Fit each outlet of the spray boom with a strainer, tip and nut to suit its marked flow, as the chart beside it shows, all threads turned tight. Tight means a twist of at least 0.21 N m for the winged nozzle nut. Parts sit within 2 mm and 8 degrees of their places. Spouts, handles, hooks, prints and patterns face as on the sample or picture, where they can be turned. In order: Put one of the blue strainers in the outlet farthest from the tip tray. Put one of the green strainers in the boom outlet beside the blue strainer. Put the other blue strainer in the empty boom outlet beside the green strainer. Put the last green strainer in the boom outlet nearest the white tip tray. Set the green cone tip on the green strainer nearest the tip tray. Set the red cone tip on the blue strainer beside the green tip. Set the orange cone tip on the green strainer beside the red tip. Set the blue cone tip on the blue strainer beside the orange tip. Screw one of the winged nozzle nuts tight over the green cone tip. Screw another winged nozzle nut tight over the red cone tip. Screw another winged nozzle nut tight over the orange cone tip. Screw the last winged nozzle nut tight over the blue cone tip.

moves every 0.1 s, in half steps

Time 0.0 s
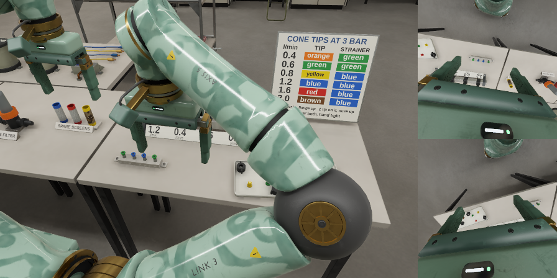C542 R480587338501600500403500526110e525561290 L422579378500600499404500527110e354546365

hold
L493500495
L486500493
R498498499 L467498487
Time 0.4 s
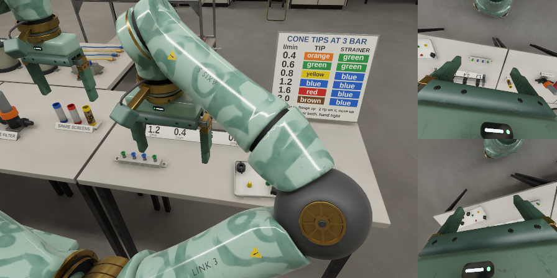C542 R480587338501600500403500526110e525561290 L420579377500600499404500527110e352545365

L446498480
L426498471
L408498464
L397500458502500501500
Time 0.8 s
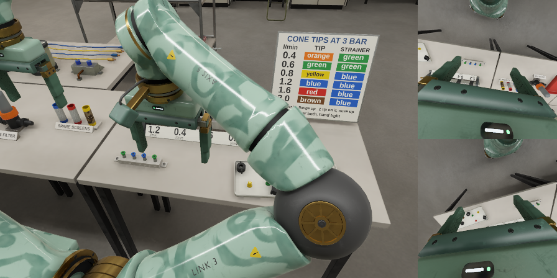C542 R480587338500600500403500526110e525561290 L403579370500600500404500527110e337545365

L394500456
L402498459
L411498463
L428500470
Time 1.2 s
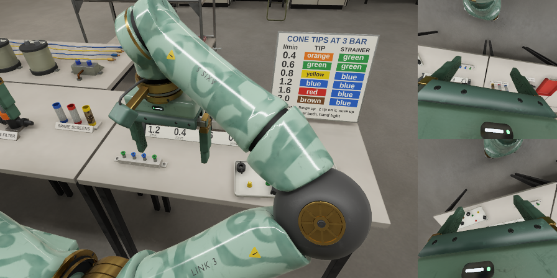C542 R480587338500600500403500526110e525561290 L383579362500600501404500527110e317548362

L444500476
L459498482
L475498487
L487498494
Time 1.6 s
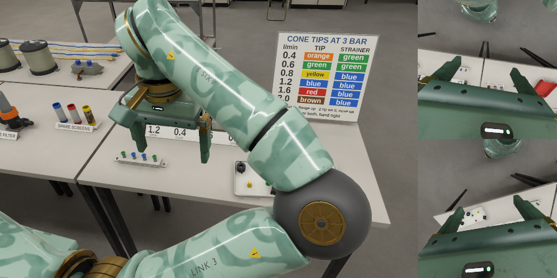C542 R480587338501600500403500526110e525561290 L376579359500600501404500527110e309550359

L495500497
L498500499
hold
hold
B501499502
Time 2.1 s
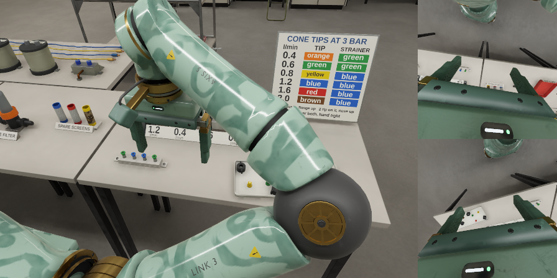C542 R480587338501600500403500526110e525561290 L375579359500600500404500527110e308550359

B505497505
B511495511
B516492516
B520490521
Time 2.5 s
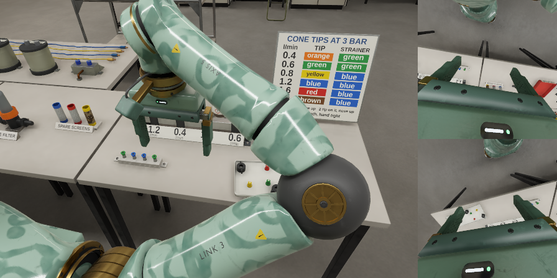C542 R481587343501600501403501523110e528561297 L376579361500600500403500524110e309550359

B523488524
B526487527
B527486528
B528486528
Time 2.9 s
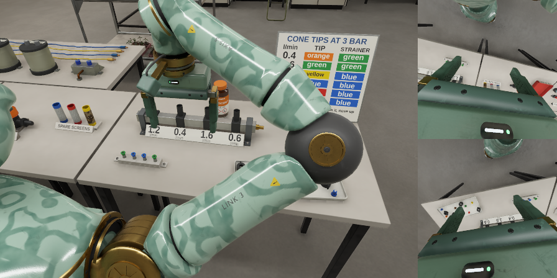C542 R484587359501600500401500516110e534561316 L377579369500600500401500516110e311550361

B527487527
B524488526
B521489522
B517491518
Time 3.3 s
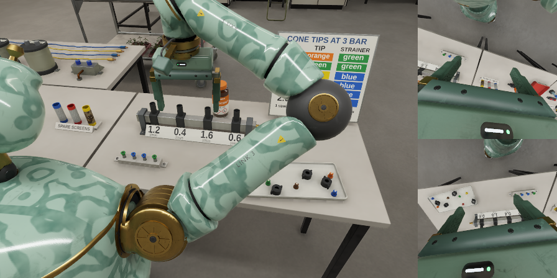C542 R485587375501600500400501508110e538561335 L378579376500600500400500509110e312550363

B513494513
B507496508
hold
hold
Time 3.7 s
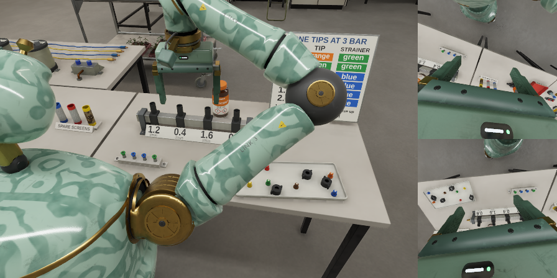C542 R485587380501600500400501505110e539561342 L378579379500600500400500506110e313550364

hold
R500500500
hold
hold
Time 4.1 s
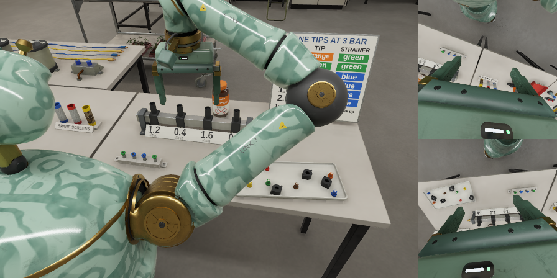C542 R486587380501600500400501505110e539561342 L378579378500600500400500506110e313550364

hold
R492508504500502500460
R482520512500506500460
R468540522500520500460
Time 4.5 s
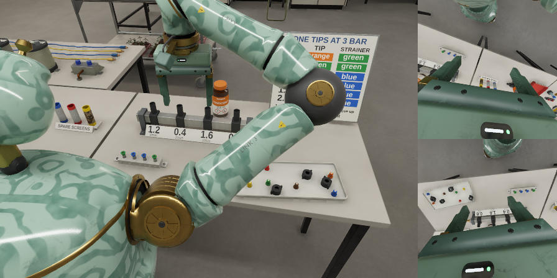C542 R484589381501600500400501508071e539561344 L378579378500600500400500506110e313550364

R454556531500538500460
R439574543500568500465
R429586550499594502500
R424592554499606502500
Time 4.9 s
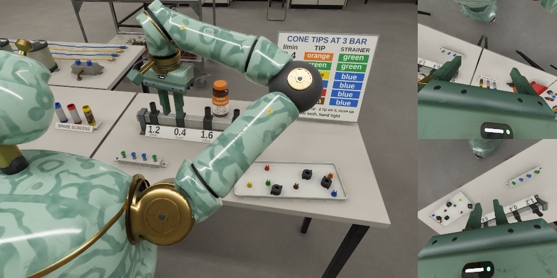C542 R472604389501600500414501551027e534565358 L378579378500600500400500506110e313550364

R422596553502608501500
R422596553503608499500
R422594553502608501500
R424596554502608501500
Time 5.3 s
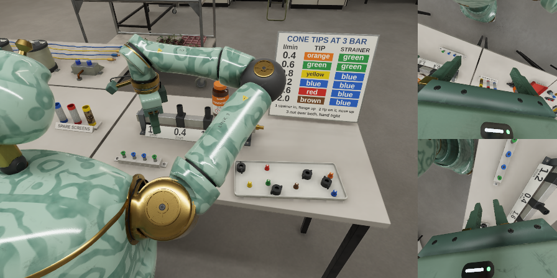C542 R455624401501600500476501597027e522572376 L378579378500600500400499506110e313550364

R428598552502606501500
R435594545503594499500
R445586537503580499500
R463574525502552501500
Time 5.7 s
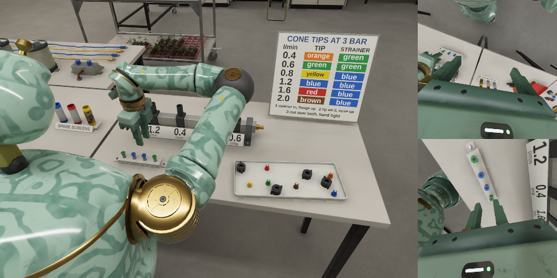C542 R443642409501600499536500593027e510584389 L378579378500600500400500506110e313550364

R480562515502528501500
R493544507502512501500
R499526502
R500512500
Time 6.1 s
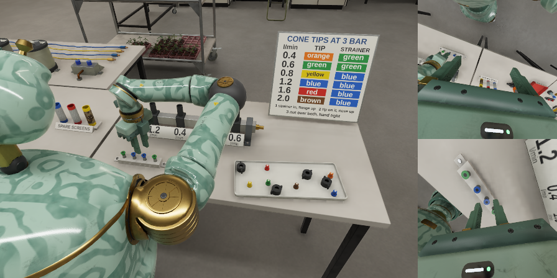C542 R439654412500600500554500584027e507591391 L378579378500600500400500506110e313550364

hold
hold
hold
hold
R501498498
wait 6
R499504497
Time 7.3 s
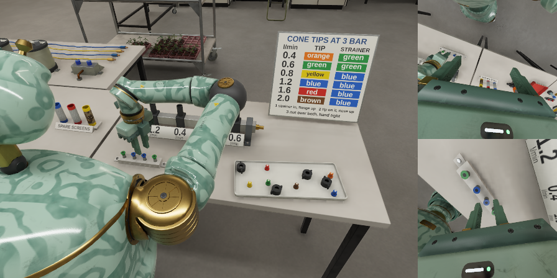C542 R439654412500600500554500584027e507591391 L378579378500600500400500506110e313550364

R501510496
R502518494
R502520494
R501518496
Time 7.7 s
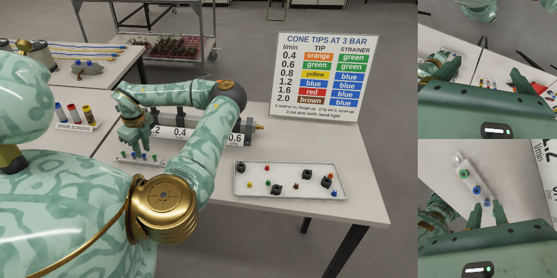C542 R439658411500600500554500584027e508593391 L378579378500600500400500506110e313550364

R499512497500500500497
R501506498
R500502500501500498497
R500500500
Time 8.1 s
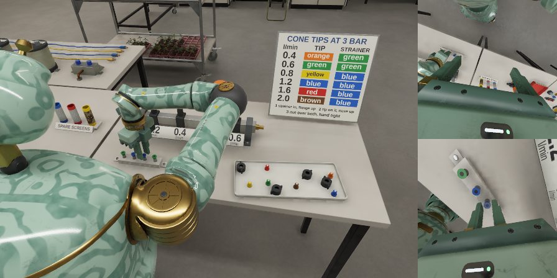C542 R439660411500600500554500584021e508594391 L378579378500600500400500506110e313550364

R500500500500500500497
hold
R501498498500500500497
hold
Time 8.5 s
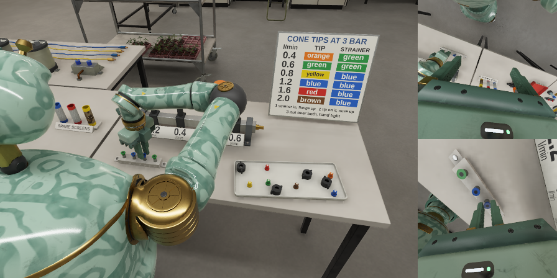C542 R439660411500600500554500584015e508594391 L378579378500600500400500506110e313550364

R498498499500500500497
hold
hold
hold
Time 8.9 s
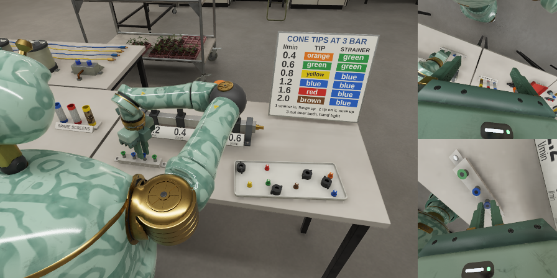C542 R439660411500600500554500584015e507594391 L378579378500600500400500506110e313550364

R501476498
R501452498
R499438497
R499434502
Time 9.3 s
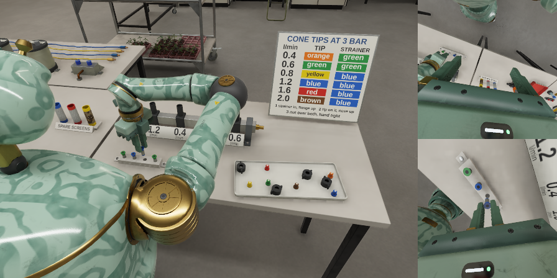C542 R439650411500600500554500584015e508589391 L378579378500600500400500506110e313550364

R500422524
R503416548
R505424577
R508438598
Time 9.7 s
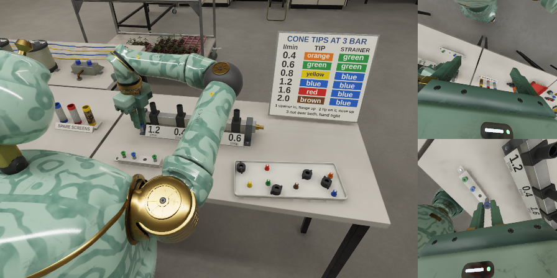C542 R440634424501600500554500584015e504580389 L378579378500600500400500506110e313550364

R510452609502500501500
R509462611
R508470601
R508478591
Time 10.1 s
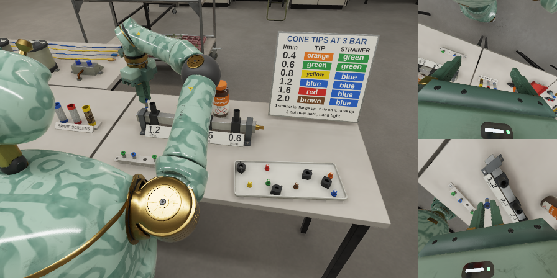C542 R442626446500600499554501584015e492576392 L378579378499600500400499506110e313550364

R507486575
R506494558503500499500
R503504534
R501514513
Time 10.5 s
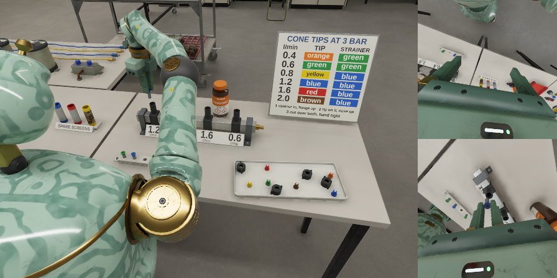C542 R443625456500600499554500584015e479578394 L378579378500600500400500506110e313550364

R501510503
hold
R500500500
hold
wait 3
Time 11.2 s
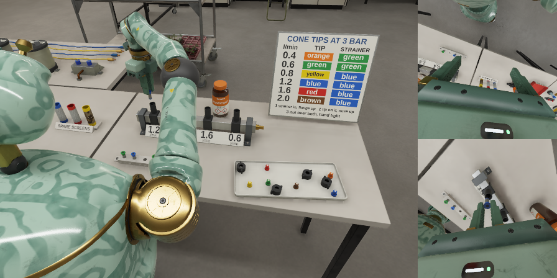C542 R443626456500600500554500584015e479579394 L378579378500600500400500506110e313550364

hold
hold
R503510499
R504520501
R504526501
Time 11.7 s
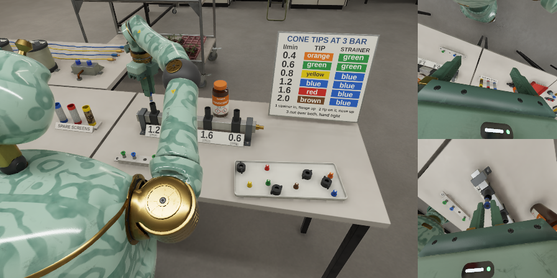C542 R443629456500600500554500584015e480580394 L378579378500600500400500506110e313550364

R504526501
R503522499
R500520500
R498520499
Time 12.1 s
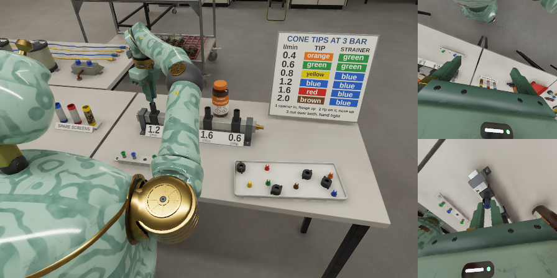C542 R444634457500600500554500584015e482582395 L378579378500600500400500506110e313550364

R498520499
R498516499
R498514499
R501508498
